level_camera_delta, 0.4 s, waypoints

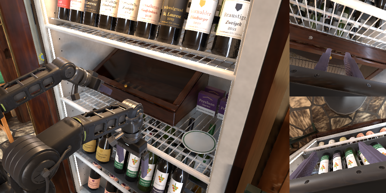R -42 673 613, 0 100 0, -78 0 63, 110. L -173 475 875, 41 66 63, -83 -1 55, 36. Camera 1808, 1 50 87, 100 -1 0

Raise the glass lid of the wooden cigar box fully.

R500500500 L534486515508499493500
